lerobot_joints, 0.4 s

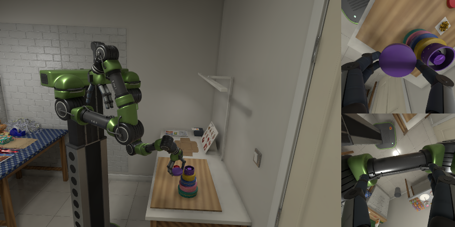R joints -3 76 129 -2 114 2, 272 -206 1519, 0 0 -100, 100 0 0, 126, tips 0 -75 146, 12 74 147, -12 74 147. L joints -12 2 118 -45 -102 -120, 480 227 1019, 5 8 -100, 41 91 9, 71, tips 0 44 145, 12 -44 147, -12 -44 147. Torso joints 727. Base. Camera 1042 -834 1742, -49 83 -27, 85 52 4
{"right_j1.pos": -3.3, "right_j2.pos": 76.5, "right_j3.pos": 129.3, "right_j4.pos": -2.3, "right_j5.pos": 114.3, "right_j6.pos": 1.5, "right_grip.pos": 100, "right_thumb_x.pos": 0.0, "right_thumb_y.pos": -74.8, "right_thumb_z.pos": 145.6, "right_index_x.pos": 11.5, "right_index_y.pos": 73.6, "right_index_z.pos": 146.7, "right_middle_x.pos": -11.5, "right_middle_y.pos": 73.6, "right_middle_z.pos": 146.7, "left_j1.pos": -11.7, "left_j2.pos": 2.0, "left_j3.pos": 118.4, "left_j4.pos": -44.8, "left_j5.pos": -102.4, "left_j6.pos": -119.8, "left_grip.pos": 56, "left_thumb_x.pos": 0.0, "left_thumb_y.pos": 43.8, "left_thumb_z.pos": 145.2, "left_index_x.pos": 11.5, "left_index_y.pos": -43.8, "left_index_z.pos": 146.8, "left_middle_x.pos": -11.5, "left_middle_y.pos": -44.2, "left_middle_z.pos": 146.8, "t1.pos": 727.0, "forward.pos": 0.0, "left.pos": 0.0, "turn_left.pos": 0.0}

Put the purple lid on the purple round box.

{"right_j1.pos": -3.3, "right_j2.pos": 76.5, "right_j3.pos": 129.3, "right_j4.pos": -2.3, "right_j5.pos": 114.2, "right_j6.pos": 1.6, "right_grip.pos": 100, "right_thumb_x.pos": 0.0, "right_thumb_y.pos": -74.8, "right_thumb_z.pos": 145.6, "right_index_x.pos": 11.5, "right_index_y.pos": 73.6, "right_index_z.pos": 146.8, "right_middle_x.pos": -11.5, "right_middle_y.pos": 73.6, "right_middle_z.pos": 146.8, "left_j1.pos": 0.5, "left_j2.pos": 7.3, "left_j3.pos": 116.9, "left_j4.pos": -42.5, "left_j5.pos": -96.3, "left_j6.pos": -130.6, "left_grip.pos": 44, "left_thumb_x.pos": 0.0, "left_thumb_y.pos": 34.7, "left_thumb_z.pos": 144.6, "left_index_x.pos": 11.5, "left_index_y.pos": -35.3, "left_index_z.pos": 146.6, "left_middle_x.pos": -11.5, "left_middle_y.pos": -35.7, "left_middle_z.pos": 146.6, "t1.pos": 727.0, "forward.pos": 0.0, "left.pos": 0.1, "turn_left.pos": 0.0}
